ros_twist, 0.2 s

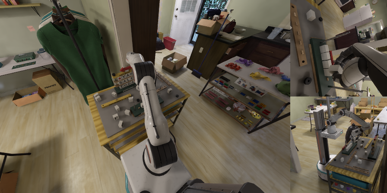R 547 -185 179, -30 38 -88, -81 -59 2, 21, tips 21 43 176, 34 86 177, 9 86 177, -15 60 80, -31 59 72. Base. Head -31 49. Camera 9 115 804, 56 -34 -75, -52 -85 0

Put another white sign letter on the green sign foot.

twist: {linear: {x: -0.072, y: 0.073, z: -0.024}, angular: {x: 0.02, y: 0.01, z: -0.72}}
gripper: {position: 0.006}
thumb: {thumb_x: 0.000, thumb_y: 0.000, thumb_z: 0.000}
index: {index_x: 0.000, index_y: 0.000, index_z: 0.000}
middle: {middle_x: 0.000, middle_y: 0.000, middle_z: 0.000}
ring: {ring_x: 0.000, ring_y: 0.000, ring_z: 0.000}
little: {little_x: 0.000, little_y: 0.000, little_z: 0.000}
cmd_vel: {linear: {x: 0.000, y: 0.000}, angular: {z: 0.00}}
head: {pan: 0.00, tilt: 0.00}
